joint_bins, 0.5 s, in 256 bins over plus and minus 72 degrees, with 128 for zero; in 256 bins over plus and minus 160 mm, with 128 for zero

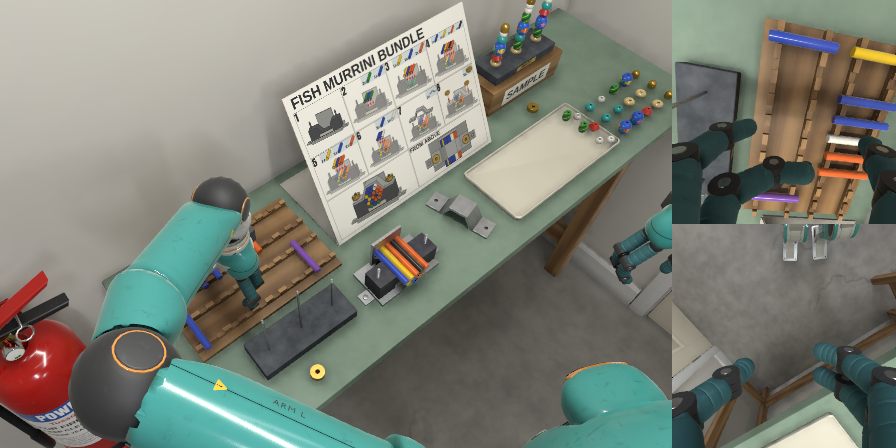R joints 87 64 -60 124 99 -95 -11, 362 -158 166, 0 0 -100, 0 100 0, 50, tips 0 -34 146, 12 33 147, -12 33 147. L joints 112 91 -122 97 -75 63 59, 441 466 99, 6 4 -100, 77 64 7, 65, tips 0 74 146, 12 -31 147, -12 15 123. Torso joints 480. Base. Camera -33 358 933, 57 -6 -82, -11 -99 0

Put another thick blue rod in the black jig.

128 128 128 128 128 128 128 101 128 128 128 128 128 128 128 128 128 115 138 126 120 135 125 105 129 128 127 128 128 128 128 128 128 128 128 128 128 128
